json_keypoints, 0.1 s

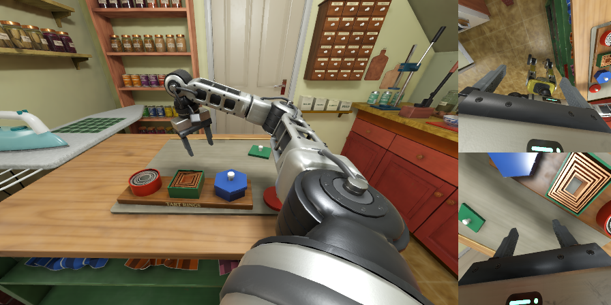R 413 -432 141, -7 -20 -98, 36 91 -21, 70. L 367 168 456, 0 0 -100, 0 -100 0, 110. Base. Head -59 30. Camera 86 -78 386, 44 -75 -49, -86 -51 0
{"right": {"points": [421.1, -409.0, 258.0, 396.4, -473.5, 150.0, 428.6, -391.4, 131.2]}, "left": {"points": [366.5, 168.2, 575.7, 366.8, 103.2, 455.7, 366.6, 233.2, 455.6]}, "base": [0.0, 0.0, 0.000], "head": [-1.034, 0.517]}

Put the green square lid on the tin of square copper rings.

{"right": {"points": [421.5, -408.7, 258.0, 396.1, -473.0, 150.0, 429.0, -391.3, 131.2]}, "left": {"points": [366.3, 168.7, 575.7, 366.6, 103.5, 455.8, 366.4, 233.5, 455.6]}, "base": [0.0, 0.0, -0.077], "head": [-1.033, 0.517]}
